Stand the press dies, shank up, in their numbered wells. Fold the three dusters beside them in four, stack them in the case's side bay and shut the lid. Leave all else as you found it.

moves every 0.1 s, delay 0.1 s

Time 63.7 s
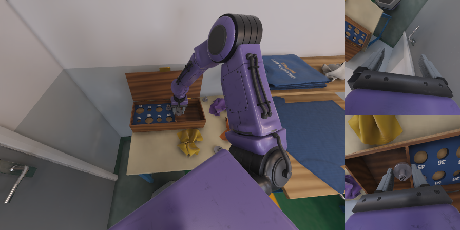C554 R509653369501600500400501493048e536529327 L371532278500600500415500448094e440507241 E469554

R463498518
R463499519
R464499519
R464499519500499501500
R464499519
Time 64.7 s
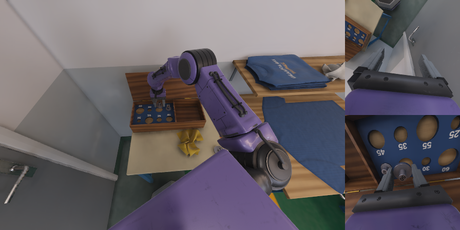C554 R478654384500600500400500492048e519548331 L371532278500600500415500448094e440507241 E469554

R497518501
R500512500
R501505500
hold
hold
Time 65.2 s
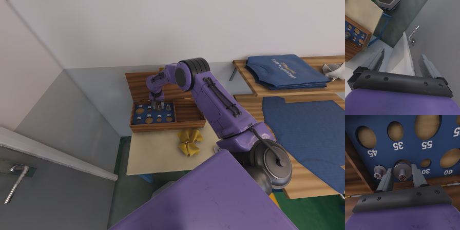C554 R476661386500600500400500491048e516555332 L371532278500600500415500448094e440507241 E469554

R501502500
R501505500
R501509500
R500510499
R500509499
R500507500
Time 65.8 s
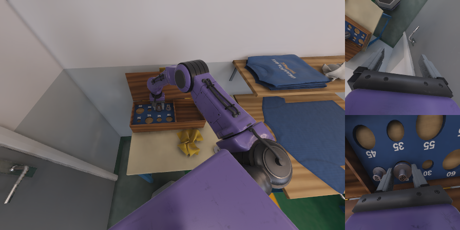C554 R476664386500600500400500492048e516558333 L371532278500600500415500448094e440507241 E469554

R500505500
R500503500
hold
hold
hold
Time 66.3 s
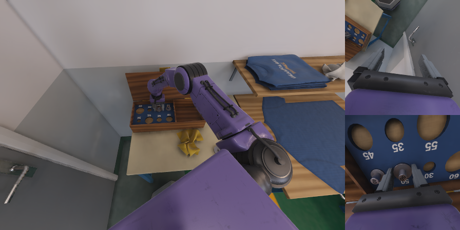C554 R476667386500600500400500492048e516560333 L371532278500600500415500448094e440507241 E469554

R500499500500500500510
R500499500500500500508
hold
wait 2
R500496499
R500489499
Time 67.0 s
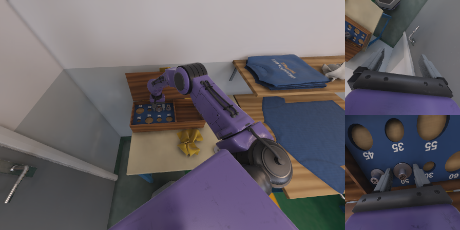C554 R476667386500600500400500492056e516560333 L371532278500600500415500448094e440508241 E469554

R500479500
R500473500
R500479500
hold
hold
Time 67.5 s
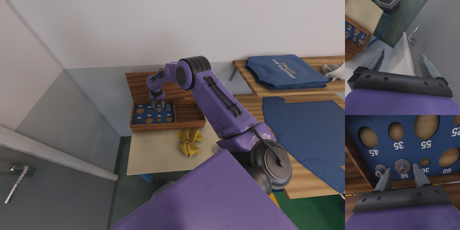C554 R476660386500600500400500492056e517553332 L371532279500600500415500448094e440508241 E469554

hold
R506497497
R513492493
R524484488e517470498
R533480483
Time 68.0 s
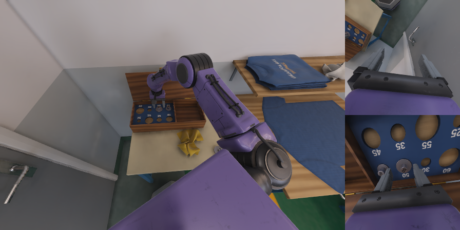C554 R478657385500600500400500492056e518550331 L371532278500600500415500448094e440507241 E469554

R543482479501495500500
R550489477502490501497
R554495477502485501500
R556499478503483502496
R556500478503482502500
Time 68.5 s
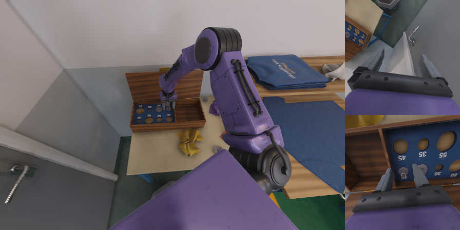C554 R497651376499600503402499482053e530534329 L371533278500600500415500448094e440508241 E469554

R556501477503482502500
R556501477503482501500
R556501477503482501497
R556501477504482502500
R555501477504483502500
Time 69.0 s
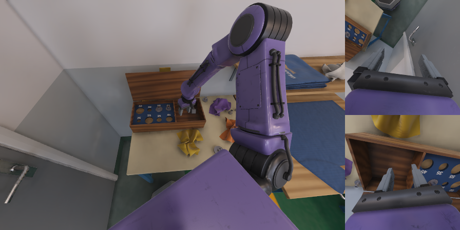C554 R522651366494600507411498454048e549525326 L371532278500600500415500448094e440508241 E469554

R555501477504483502500
R555501477503482501497
R555501476503482501500
R554503474503482501500
R549506471503484502500
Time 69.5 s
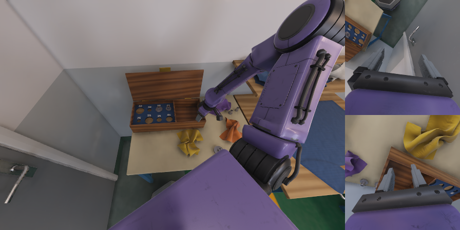C554 R547652355488599511428498431045e573522319 L371533278500600500415500448094e440508241 E469554

R543510467503486501500
R534514464502490501500
R526516462501493500500
R519518461500495500500
R515519460500496499500
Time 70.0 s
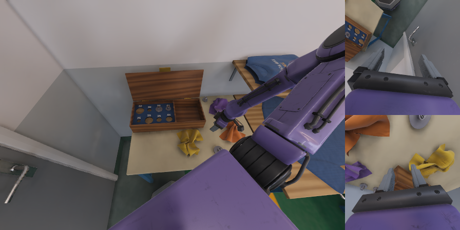C554 R565657340482598512443500418045e589524309 L371532279500600500415500448094e440508241 E469554

R514520459500497500500
R514520460500497500500
R512522463500497500500
R510523466500497500500
R507525475e502528521
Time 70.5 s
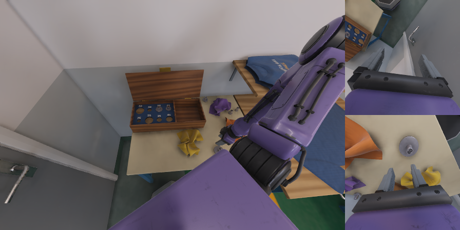C554 R572666322482598511448500415045e586528317 L371533279500600500415500448094e440508241 E469554

R504525485
R501523491
R500520493
R500515495
R500510497
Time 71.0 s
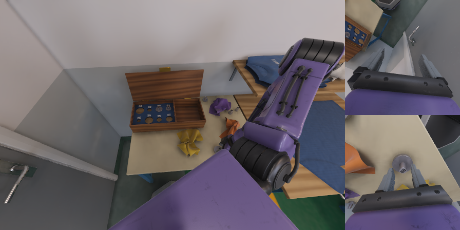C554 R573676315481598511449500414045e588540325 L371532278500600500415500448094e440507241 E469554

R500505499
hold
hold
hold
R500500500500500500460
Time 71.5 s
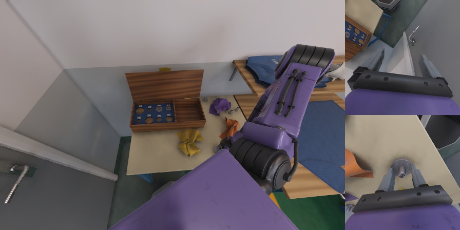C554 R574679314481598511449500414045e588544326 L371532278500600500415500448094e440507241 E469554

R500500500500500500460
R500500500500500500472
hold
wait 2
R500496501
R500492504
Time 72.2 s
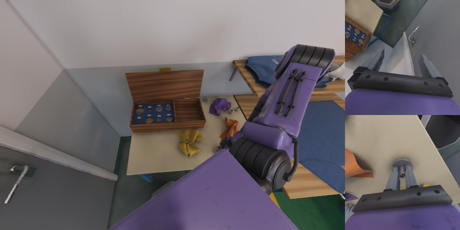C554 R574679314481598511449500414019e588544326 L371532279500600500415500448094e440508241 E469554

R500486507
R500483509
R500480509
R500480509
R500484507
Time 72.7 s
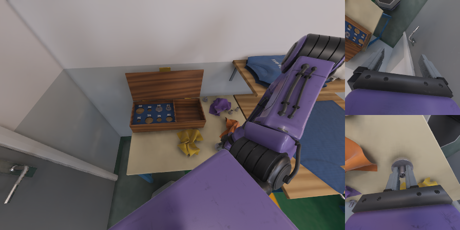C554 R574673317482598511449500414019e587537323 L371532278500600500415500448094e440507241 E469554

R500489505
hold
hold
R499499500
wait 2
R499495503
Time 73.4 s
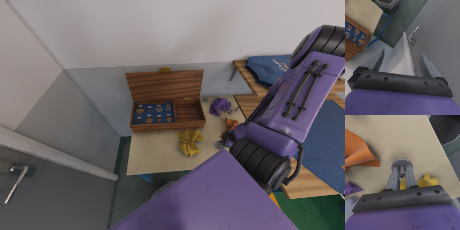C554 R574669319481598511449500414019e586532320 L371532278500600500415500448094e440507241 E469554

R499491508
R499486513e500487488
R499484516e502485485
R498482518e507485480
R499483518e512488476
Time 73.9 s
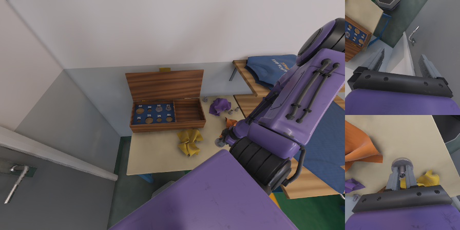C554 R573665323481598511449500414019e587528316 L371532278500600500414500448094e440508241 E469554

R501485516501500500500e498489488
R501489511e480490505
Re477494512
hold
hold
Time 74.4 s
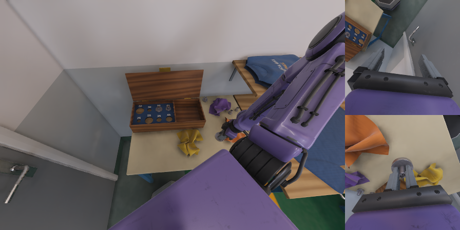C554 R573660329481598511449500414019e584523313 L371533278500600500414500448094e440508241 E469554

hold
hold
hold
R499496504
R498492509
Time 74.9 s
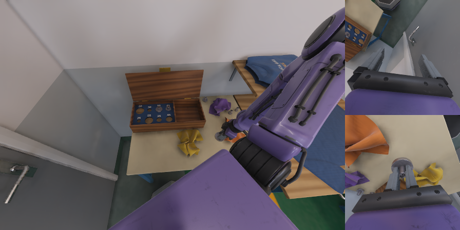C554 R573660329481598511449500414019e583523314 L371533278500600500415500448094e440508241 E469554

R497487515
R496485518
R495484519
R496484519
R497487515
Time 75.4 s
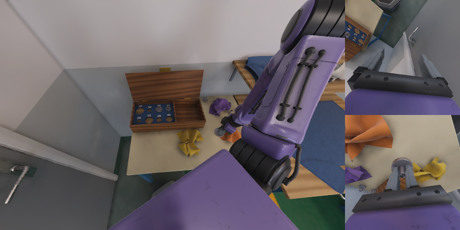C554 R572655336481598511449500414019e569519318 L371533278500600500415500448094e440508241 E469554

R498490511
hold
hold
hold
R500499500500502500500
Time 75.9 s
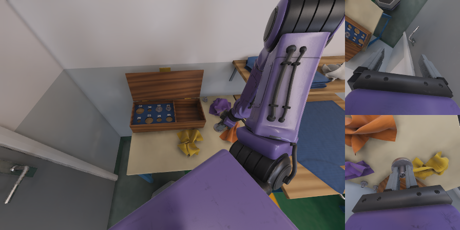C554 R571652340481598511449500414019e560518319 L371533278500600500415500448094e440508241 E469554

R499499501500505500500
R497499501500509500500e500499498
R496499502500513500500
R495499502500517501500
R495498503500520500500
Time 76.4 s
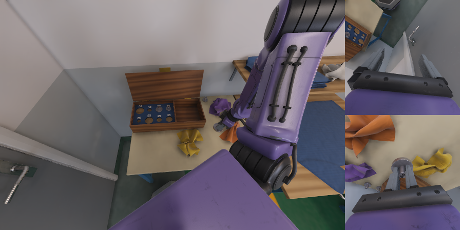C554 R570652341482598512443500418019e560518318 L371533278500600500415500448094e440508241 E469554

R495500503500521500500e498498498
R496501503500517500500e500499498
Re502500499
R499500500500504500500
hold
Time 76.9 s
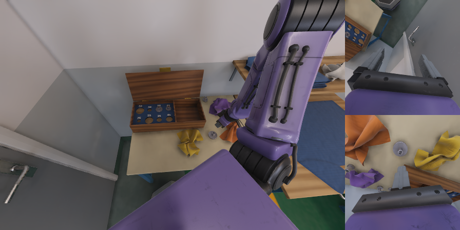C554 R568651342486598517422500437000e559517318 L371533278500600500415500448094e440508241 E469554

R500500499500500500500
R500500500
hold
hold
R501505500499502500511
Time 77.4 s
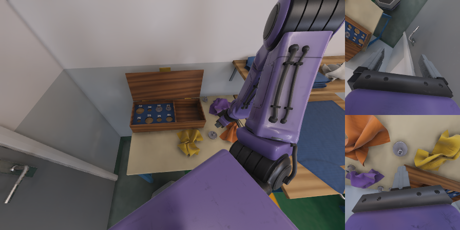C554 R568651342486598517421500438000e559517318 L371533278500600500415500448094e440508241 E469554

R501511499499505499537
R502521498497509498500
R503528498496513498529
R504534498496515497500
R504535498496516497508
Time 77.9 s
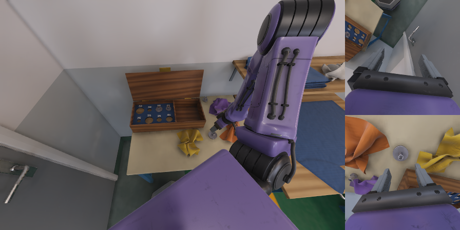C554 R569659342490598515414499449066e561522323 L371532279500600500415500448094e440508241 E469554

R503534497497512498500
R502530498498508499500
R501527499499504499500
R500525499
R500522500
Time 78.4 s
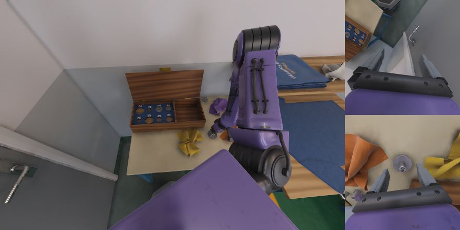C554 R570673341495599512408500462074e555536334 L371533278500600500415500448094e440508241 E469554

R500519500
R500514500
R500510500
hold
hold
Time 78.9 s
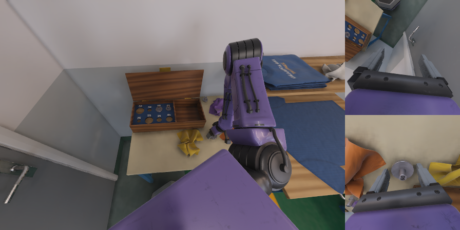C554 R570681341495599512408500462074e553545338 L371533278500600500415500448094e440508241 E469554

hold
R500500500500500500460
R500500500500500500460
R500500500500500500460
R500500500500500500490
R500500500500500500490
R500500500500500500490
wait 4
R500494500
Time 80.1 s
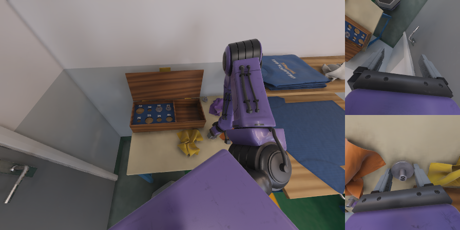C554 R570682341495599512408500462059e552546338 L371533278500600500415500448094e440508241 E469554

R500488500
R500480500
R500476499
R500477499
R500482499
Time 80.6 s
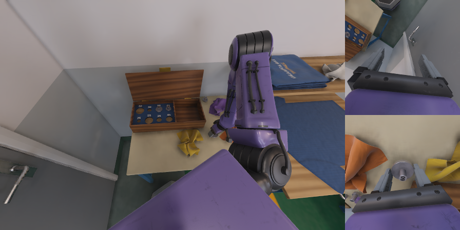C554 R570675341495599512408500462059e554540336 L371533278500600500415500448094e440508241 E469554

R500490500
hold
hold
hold
hold
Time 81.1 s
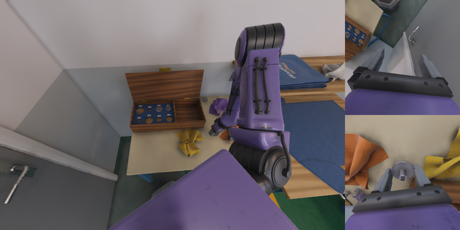C554 R570672341495599512408500462059e556535333 L371532278500600500415500448094e440508241 E469554

R500493499
R500487499
R500480499
R500477499
R499479499
R500485500
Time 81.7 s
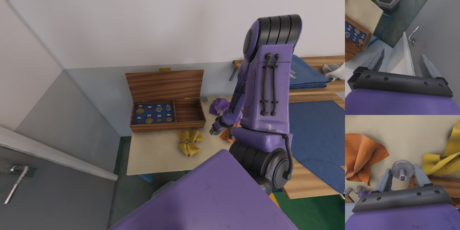C554 R570666341495599512408500462059e559529328 L371533278500600500415500448094e440508241 E469554

R500492500
hold
hold
hold
hold
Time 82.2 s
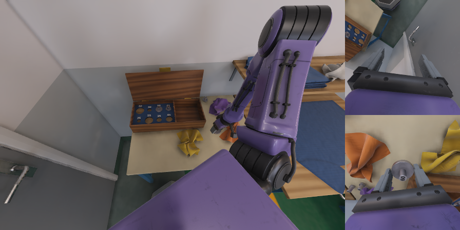C554 R570662341495599512408500462059e564525324 L371532278500600500415500448094e440508241 E469554

hold
hold
R500493500
R500487500
R500480499
R500478498
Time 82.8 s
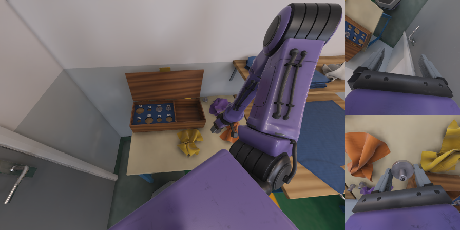C554 R570660341495599512408500462059e567523322 L371533278500600500415500448094e440507240 E469554

R499480499
R499486499
R499492500
hold
hold
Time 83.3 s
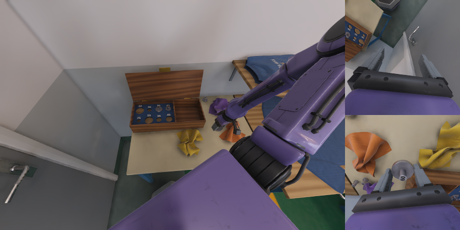C554 R570653341495599512407500462059e585520308 L371532279500600500415500448094e439508241 E469554

hold
hold
hold
hold
R497499501e492498504
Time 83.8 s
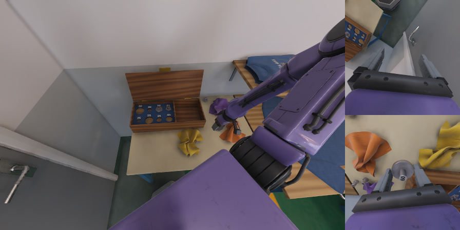C554 R570653341495599512407500462059e585520308 L371532278500600500415500448094e440508241 E469554

R494499502e488497507
R490498504501499500500e483497509
R485498507e485499509
R479499510500498500500e486501510
R475499512500497500500
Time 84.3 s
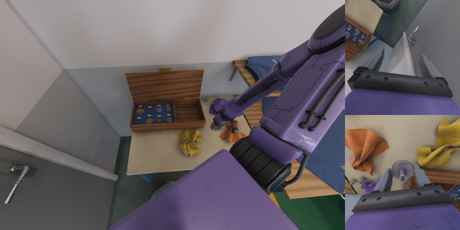C554 R567653342495599512408500461059e580519311 L371533278500600500414500448094e440508241 E469554

R471499514500496501500
R468498516500497501500
R467498517500497501500
R467498516500497500500
R467498516501496500500
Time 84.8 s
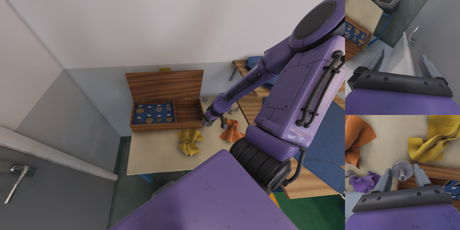C554 R554653349494599512410500457059e575520316 L371532278500600500415500448094e440508241 E469554

R466498516501496500500
R467498517501497500500
R467498517500497501500e493510512
R467499516500497501500e494511512
R467499515500496501500e492511512
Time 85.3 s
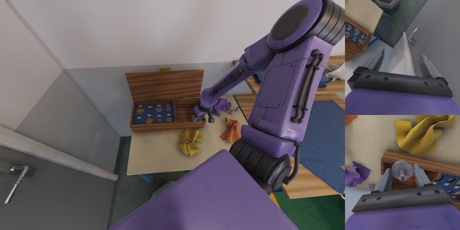C554 R539652357494599512412500452059e568523322 L371533278500600500414500448094e440508241 E469554

R466499514500496500500e487510511
R465498513500495500500e486509511
R464498512501495500500e486510510
R464498511501494500500e486509510
R465498510501494501500e485510509
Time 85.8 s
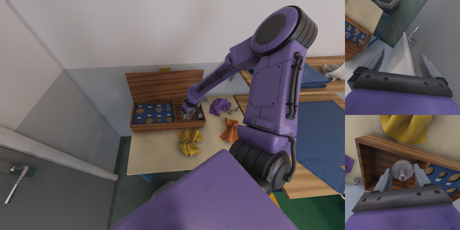C554 R523653363493599511415500447059e562528327 L371533278500600500415500448094e440508241 E469554

R465498509500493501500
R464498509500493501500
R464498508500493500500
R464498508500493500500
R464498508500493500500
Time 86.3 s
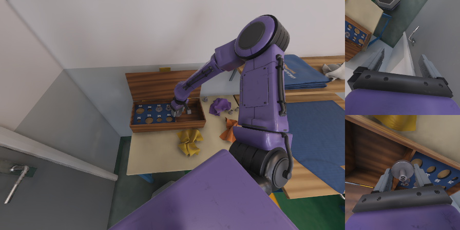C554 R507652368492599510421500438059e555532332 L371532278500600500415500448094e440508241 E469554

R464499508500493500500
R464499508501494500500
R464499508501494501500
R464498508501493501500
R464498508500493501500
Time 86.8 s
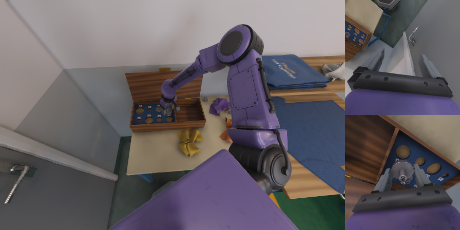C554 R491652371491599510428500430059e545538335 L371532278500600500415500448094e440508241 E469554

R464498508500493500500e482518506
R464498508500494500500
R464498509501494500500
R464499508501493501500
R464499508500493501500
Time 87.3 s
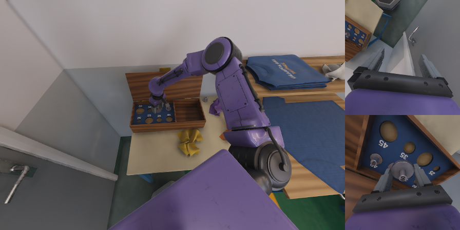C554 R474652375490599508436500423059e536546337 L371533278500600500414500448094e440508241 E469554

R464498508500493501500
R464498508500493500500
R464498508501493500500
R464499508501494500500
R464498508501494501500
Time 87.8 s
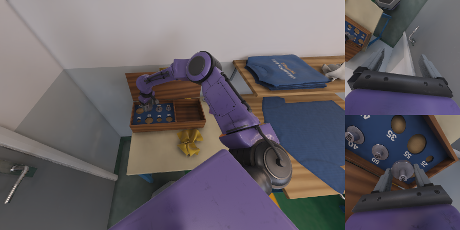C554 R458652379489599507445500416059e525555336 L371533278500600500415500448094e440508241 E469554

R465500508500494500500
R469506508500494500500
R475514506500495500500
R485519504501497501500
R494520501
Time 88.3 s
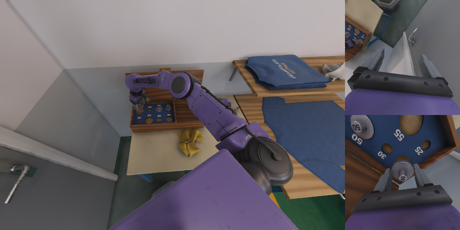C554 R443655383489599506453500412059e511571331 L371533278500600500415500448094e440508241 E469554

R500516501
R501511500
R500505500
hold
hold
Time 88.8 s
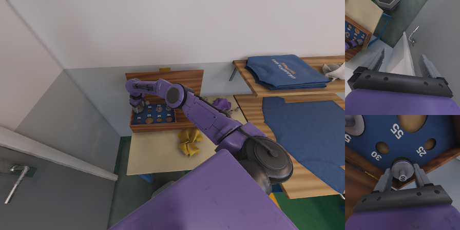C554 R441662383488599506454500411059e508578329 L371533278500600500415500448094e440508241 E469554

hold
hold
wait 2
R500501500
R500503501
R500506501
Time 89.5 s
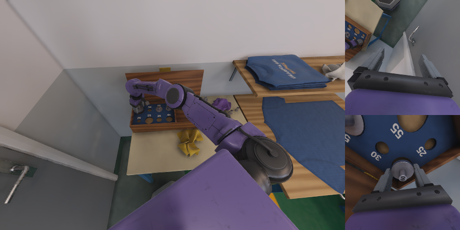C554 R441662383488599506454500411059e508578329 L371533278500600500415500448094e440508241 E469554

R500507501
R500508500
R500506500
R500504500
R500502500
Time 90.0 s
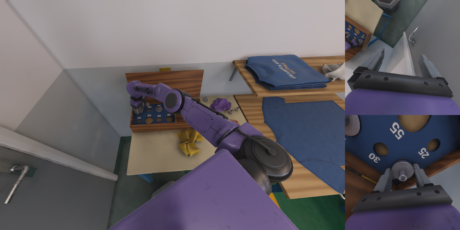C554 R441666384488599506454500411059e507583327 L371533278500600500415500448094e440508241 E469554

hold
hold
hold
R500499500500500500510
R500499500500500500506
hold
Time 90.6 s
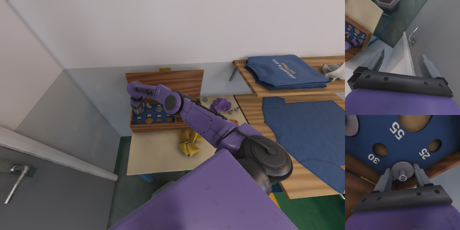C554 R441667384488599506454500411059e506584326 L371533278500600500415500448094e440508241 E469554

hold
hold
hold
R500499499
R500496500
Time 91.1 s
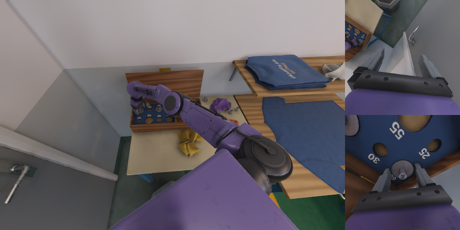C554 R441666384488599506454500411065e506585326 L371533279500600500415500448094e440508241 E469554

R500490500
R500480500
R500474499
R501478499
R501489499
